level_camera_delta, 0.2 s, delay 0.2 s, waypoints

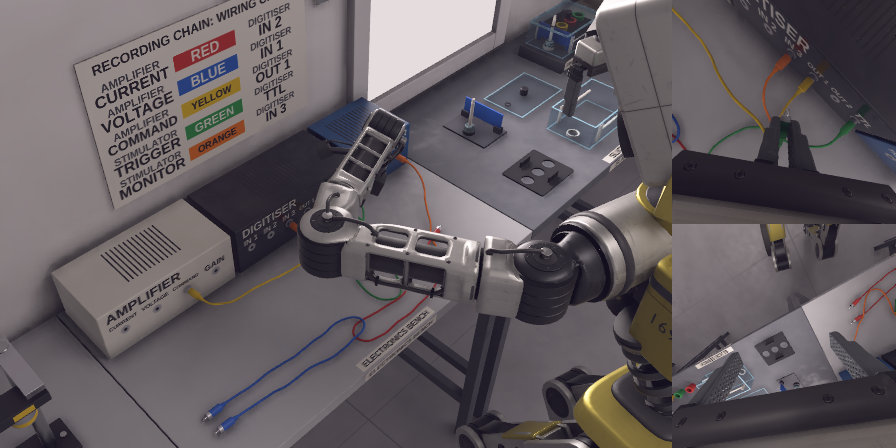R 461 733 1103, 0 100 0, -88 0 -48, 110. L 12 940 1039, -33 94 7, 23 1 97, 12. Base. Camera 1821, 0 69 73, 100 0 0

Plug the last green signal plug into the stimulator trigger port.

R500500500500500500500 L578508588501537500488 B500500500
